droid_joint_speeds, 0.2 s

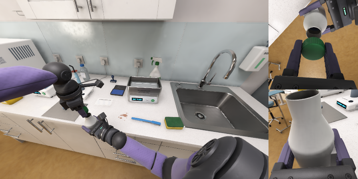R joints 7 12 -28 96 -3 -5 -165, 436 -19 101, 89 45 0, 45 -89 0, 53. L joints 115 4 -118 67 121 -71 138, 421 -19 207, 7 -7 -100, -99 10 -7, 34. Torso joints 473. Camera 101 -51 500, 65 -46 -60, -58 -82 0

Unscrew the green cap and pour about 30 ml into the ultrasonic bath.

[0.00, 0.00, 0.00, -0.01, 0.00, 0.01, 0.00, 0.30, 0.08, 0.27, 0.14, 0.35, -0.14, 0.13, -0.54, 0.61, 0.001]
